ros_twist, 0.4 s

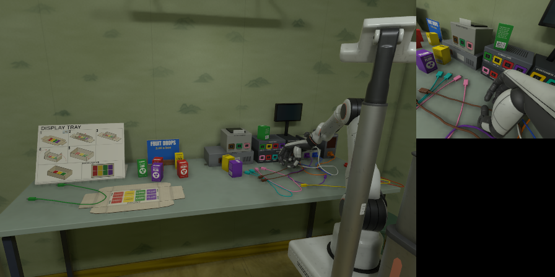R 665 -53 841, -13 39 -91, 95 30 0, 3, tips 24 49 155, 25 84 157, 9 62 106, -14 57 94, -31 55 85. Base. Camera -563 670 1391, 94 -21 -27, -21 -98 1

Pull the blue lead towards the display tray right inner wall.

twist: {linear: {x: 0.000, y: 0.010, z: -0.055}, angular: {x: 0.01, y: -0.01, z: 0.05}}
gripper: {position: 0.003}
thumb: {thumb_x: 0.000, thumb_y: 0.000, thumb_z: 0.000}
index: {index_x: 0.000, index_y: 0.000, index_z: 0.000}
middle: {middle_x: 0.000, middle_y: 0.000, middle_z: 0.000}
ring: {ring_x: 0.000, ring_y: 0.000, ring_z: 0.000}
little: {little_x: 0.000, little_y: 0.000, little_z: 0.000}
cmd_vel: {linear: {x: 0.000, y: 0.000}, angular: {z: 0.000}}
